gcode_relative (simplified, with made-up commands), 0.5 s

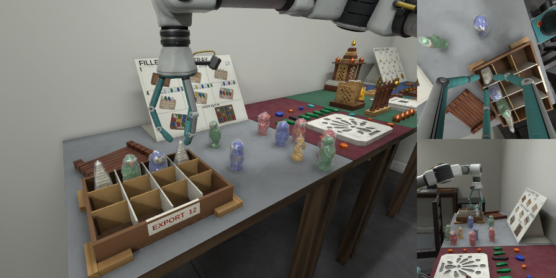R 639 -4 109, 1 0 -100, -51 86 -1, 38, tips 0 -26 200, 22 13 199, -22 13 200. Base. Camera 211 219 320, 74 -53 -41, -58 -81 -1

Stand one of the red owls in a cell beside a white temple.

G91 G1 X-15.0 Y-115.3 Z28.4 A-0.1 B0.2 C-5.0 S38.2
